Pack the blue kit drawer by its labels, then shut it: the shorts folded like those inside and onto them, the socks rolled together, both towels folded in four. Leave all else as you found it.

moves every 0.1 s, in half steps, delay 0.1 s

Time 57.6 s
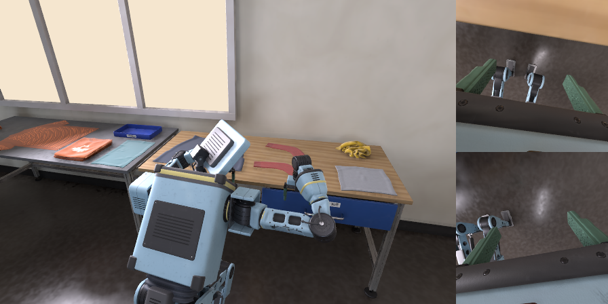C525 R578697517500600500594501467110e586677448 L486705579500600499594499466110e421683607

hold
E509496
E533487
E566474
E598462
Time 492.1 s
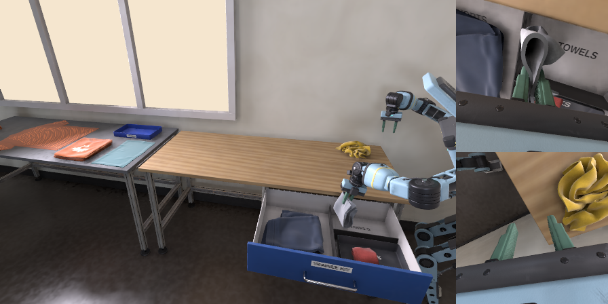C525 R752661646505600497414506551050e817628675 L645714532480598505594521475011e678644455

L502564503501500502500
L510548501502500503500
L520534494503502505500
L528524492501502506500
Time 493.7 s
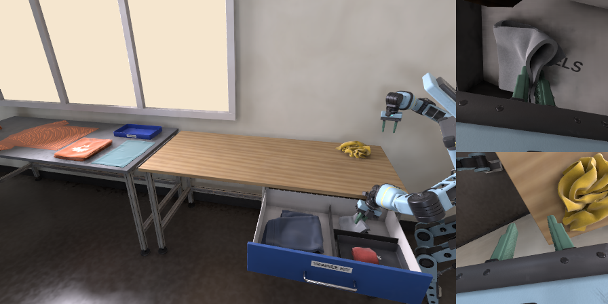C525 R752661646505600497414506551050e817628675 L666744527468594508591533476011e682659452

L514524496
L510520496499502503500
L506516499
L503510498
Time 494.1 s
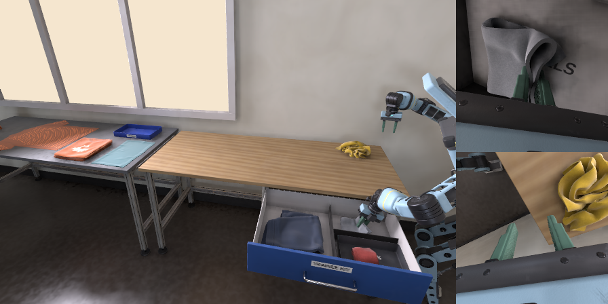C525 R752661646505600497414506551050e817628675 L669749526467594509591534475011e683661453

hold
hold
L500500500
L500500500501500497514
L504500500499500494508
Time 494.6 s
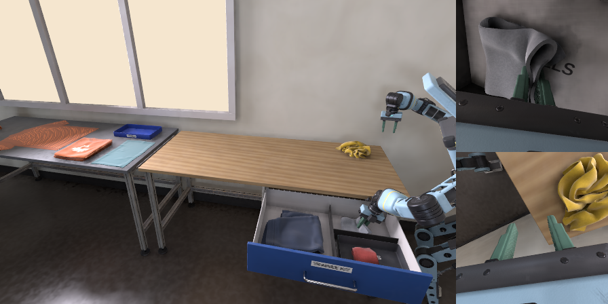C525 R752661646505600497414506551050e817628675 L669749526467594509591534476011e683661453

L508500497496500490512
L514500496496500486500
L518502496496500482506
L518502496494500480500
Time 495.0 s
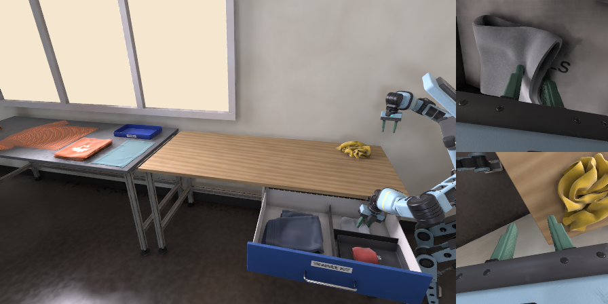C525 R752661646505600497414506551050e817628675 L671749526474596507593527475028e683661453

L518500496494500480500
L518500496494500480500
L520500494496500482497
L520500494495500484508
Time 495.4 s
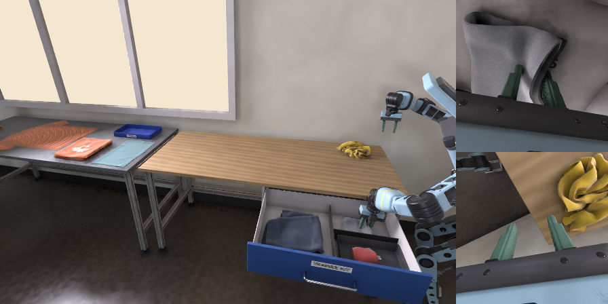C525 R752661646505600497414506551050e817628675 L675749525489599503596511474032e682660454

L517500494496500486500
L517498497498500489497e497492502
L516494495499500494500
L512480497
